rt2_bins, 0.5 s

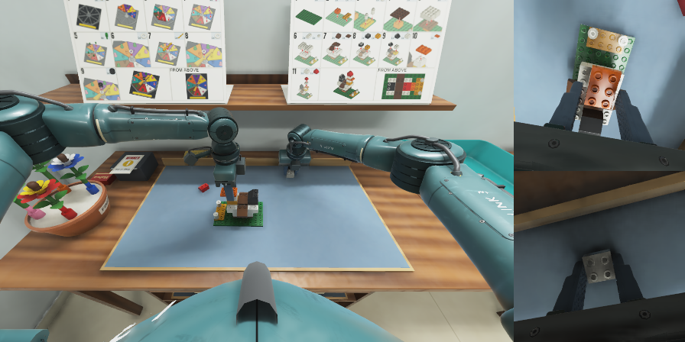R 643 -139 30, 26 -1 -97, -1 -100 1, 31. L 451 75 130, 0 0 -100, 100 -2 0, 41. Base. Head 0 42. Camera 113 0 511, 74 0 -67, 0 -100 0

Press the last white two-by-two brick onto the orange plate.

0 128 128 135 129 122 128 252 130 130 135 128 128 124 161 128 128 128 128 128
